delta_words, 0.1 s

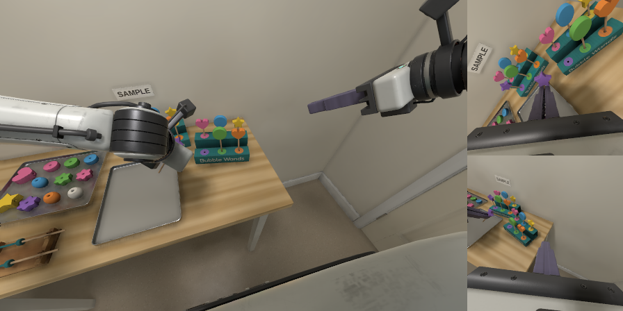R 194 206 342, -45 65 62, 81 0 59, 0. L -184 338 317, -24 76 60, 83 48 -28, 3. Base. Camera 445, 0 74 67, 100 0 0

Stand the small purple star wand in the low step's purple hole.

R right 0 open 1 L right 24 up 15 away 19 tipaway 13 ccw 6 tipright 11 close 3 B500500500
